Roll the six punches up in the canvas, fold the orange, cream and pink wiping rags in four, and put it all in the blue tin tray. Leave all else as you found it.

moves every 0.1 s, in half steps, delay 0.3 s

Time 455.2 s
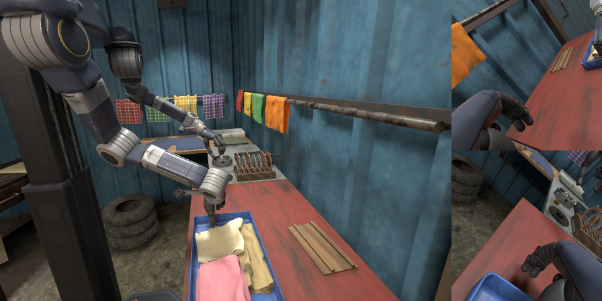C516 R485609417499599512488488598060t512510625i524584625m506585626r490540566l479539559e424538400 L487577500529593477427538557045t515483624i524423625m506423625r490460566l479461560e389502531

hold
hold
hold
R495506495
R493506494
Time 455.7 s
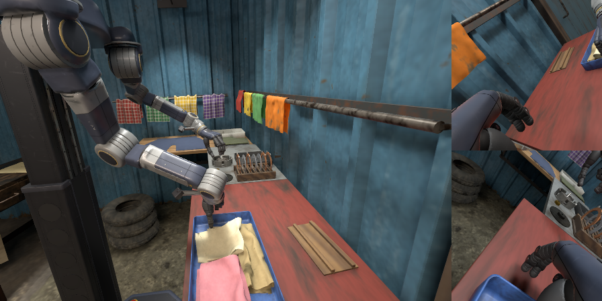C516 R484609417499599512487488598061t515509624i524584625m506585626r490540566l479539559e423538400 L487577500529593477427538557045t515483624i524423625m506423625r490460566l479461560e389502531

R491506494
R489506494
R487506493
R485506493
R483506493
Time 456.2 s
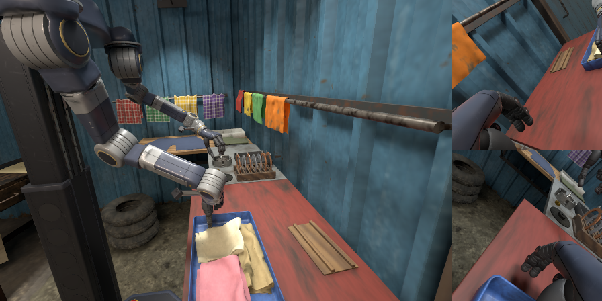C516 R483609417499599512488488598061t516508624i524584625m506585626r490540566l479539559e422538400 L487577500529593477427538557045t515483624i524423625m506423625r490460566l479461560e389502531

R483504493t503500501
R487504493
R489504496t502500500
R489504496
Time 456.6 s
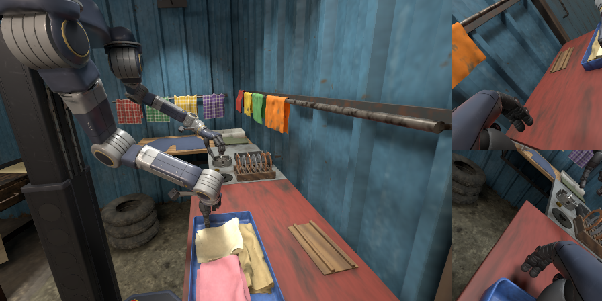C516 R481609416499599512487487598061t516508624i524584625m506585626r490540566l479539559e420538399 L487577500529593477427538557045t515483624i524423625m506423625r490460566l479461560e389502531

hold
Rt501499500
hold
R496504497
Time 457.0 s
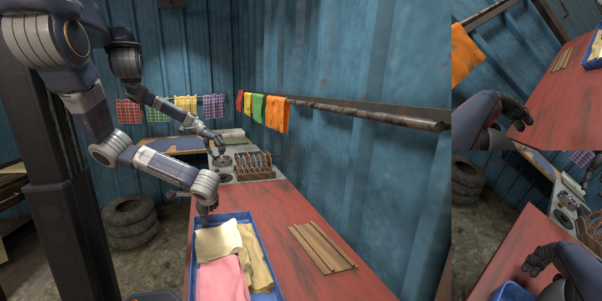C516 R479609415499599512488487598061t516509625i524584625m506585626r490540566l479539559e418538399 L487577500529593477427538557045t515483624i524423625m506423625r490460566l479461560e389502531

Rt500499500
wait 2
R498498500
R498490502
R499472504502502500500e497490516
R503458505502504500500t499501500m500499500e498486522
R511450506500508500500t499507500i500497500m500497499r500500499
R519446508500512500500t499503500i500498500r499500500
